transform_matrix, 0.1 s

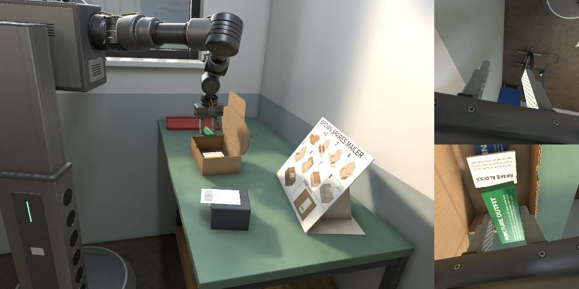R 182 -566 975, 14 1 -99, -42 91 -5, 39. L 364 69 1124, 1 42 -91, -98 -16 -8, 50. Base. Camera -993 -642 1407, 92 3 -38, 5 -100 6
right matrix: -0.897 -0.420 0.137 0.182 -0.423 0.906 0.012 -0.566 -0.129 -0.047 -0.991 0.975; gripper: 0.039
left matrix: 0.176 -0.984 0.006 0.364 -0.892 -0.157 0.423 0.069 -0.416 -0.079 -0.906 1.124; gripper: 0.050
base: 0.000 0.000 0.000

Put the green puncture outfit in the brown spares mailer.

right matrix: -0.932 -0.331 0.150 0.145 -0.335 0.942 0.001 -0.581 -0.142 -0.049 -0.989 0.974; gripper: 0.036
left matrix: 0.175 -0.984 0.006 0.364 -0.892 -0.156 0.423 0.069 -0.416 -0.080 -0.906 1.123
base: 0.000 0.000 0.001
